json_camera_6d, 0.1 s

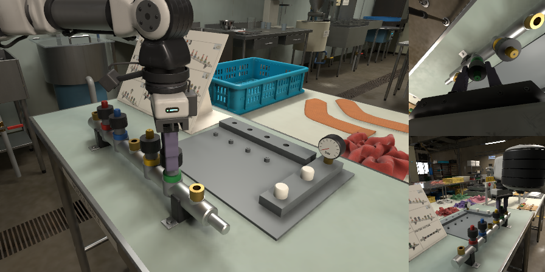R -60 35 471, -2 90 44, -24 -43 87, 37. Base. Camera 351, 1 -89 -45
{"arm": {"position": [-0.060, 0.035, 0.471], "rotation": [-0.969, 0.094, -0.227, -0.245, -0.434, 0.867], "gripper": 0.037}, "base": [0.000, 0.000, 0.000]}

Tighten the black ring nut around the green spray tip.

{"arm": {"position": [-0.058, 0.035, 0.472], "rotation": [-0.977, 0.080, -0.198, -0.213, -0.437, 0.874], "gripper": 0.024}, "base": [0.000, 0.000, 0.000]}
